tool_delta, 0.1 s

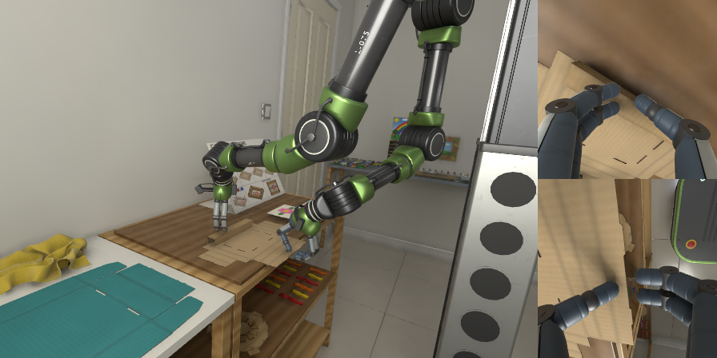R 94 404 821, -23 96 14, 83 27 -49, 16, tips 0 -17 129, 12 16 131, -12 16 131. L -128 360 914, 0 100 0, 2 0 100, 16, tips 0 17 145, 12 -17 147, -12 -15 147. Base. Camera 1195, 1 22 98, 100 -6 0

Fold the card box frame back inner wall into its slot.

R500495506525499500501t500500500i500500500m500500500 L498499511499500500502t500501500i500498501m500496503 B500500500
